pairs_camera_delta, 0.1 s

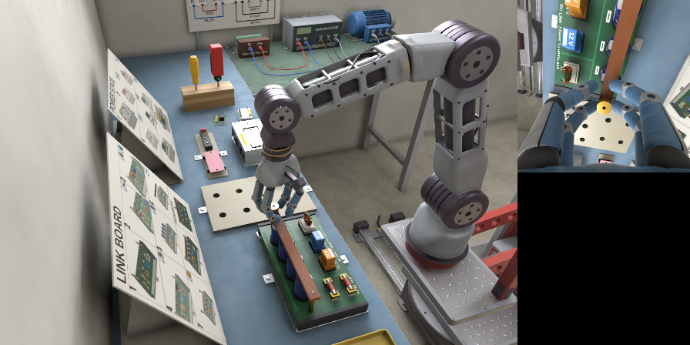R 44 85 889, 4 82 57, -85 33 -41, 15, tips 18 -16 147, 18 16 147, -18 18 148, -18 -18 148. Base. Camera 715, 0 -79 -62

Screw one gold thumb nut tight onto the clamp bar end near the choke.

position x=-9 y=+2 z=-3 rotation rx=+0.0 ry=+23.6 rz=+18.6 grip=+1 thumb thumb_x=+0 thumb_y=-1 thumb_z=+1 index index_x=+0 index_y=+0 index_z=-1 middle middle_x=+0 middle_y=-7 middle_z=-2 ring ring_x=+0 ring_y=+7 ring_z=-2 | base forward=+0 left=+0 turn_left=+0.0
